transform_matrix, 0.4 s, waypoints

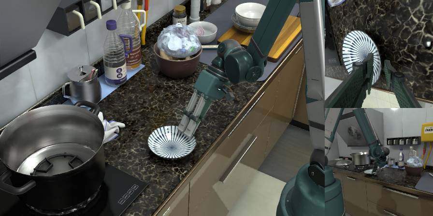R 301 -455 46, 51 29 -81, -70 -40 -59, 27. Camera 620 705 1099, -15 -77 -62, -98 20 -1
matrix: 0.499 -0.699 0.512 0.301 -0.867 -0.404 0.293 -0.455 0.002 -0.590 -0.807 0.046; gripper: 0.027

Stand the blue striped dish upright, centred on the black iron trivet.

matrix: 0.501 -0.699 0.510 0.305 -0.866 -0.404 0.296 -0.453 -0.001 -0.589 -0.808 0.038
